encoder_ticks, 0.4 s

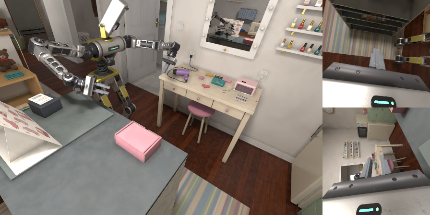R joints 12 110 -35 105 27 32 -38, 474 -395 171, 79 56 -26, -5 -36 -93, 24. L joints 85 35 -68 71 -71 88 -57, 536 120 137, -4 -57 -82, -100 8 -1, 0. Torso joints 373. Base. Camera 1157 -906 670, -41 69 -60, 82 56 7
2188,3305,1655,3240,2359,2409,1614,24,3012,2443,1275,2858,1240,3048,1400,0,373,0,0,2048

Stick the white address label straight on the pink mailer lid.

2185,3304,1658,3239,2358,2409,1616,24,3013,2442,1275,2856,1240,3048,1399,0,373,-56,0,2047
